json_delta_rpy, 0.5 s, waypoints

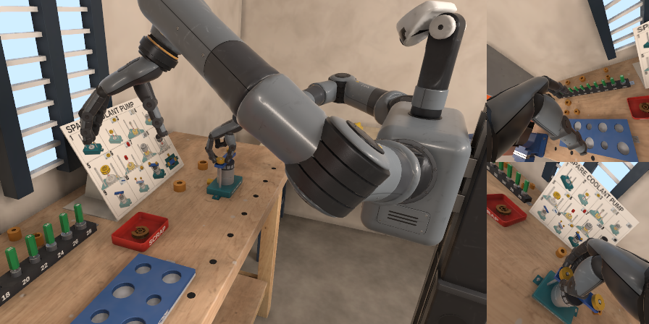R 592 -52 130, -1 1 -100, 97 26 -1, 21, tips 16 28 123, 25 66 124, 6 65 123, -13 40 60. L 516 415 373, 0 0 -100, -79 -61 0, 96, tips 17 13 122, 29 -106 123, 6 -107 125, -18 -107 121. Base. Camera 68 860 588, 40 -82 -41, -89 -45 5

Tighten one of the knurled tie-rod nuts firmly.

{"right": {"position": {"x": 0.9, "y": 1.4, "z": 0.4}, "rotation": {"roll": -0.4, "pitch": -0.7, "yaw": -18.9}, "grip": 0.06, "thumb": {"thumb_x": 4.9, "thumb_y": 23.1, "thumb_z": -7.0}, "index": {"index_x": -1.0, "index_y": -11.9, "index_z": -3.0}, "middle": {"middle_x": 0.0, "middle_y": -10.7, "middle_z": -3.0}, "ring": {"ring_x": 0.0, "ring_y": 1.0, "ring_z": -2.0}}, "left": {"position": {"x": 0.1, "y": 0.8, "z": -0.1}, "rotation": {"roll": 0.0, "pitch": -0.1, "yaw": 0.0}}}
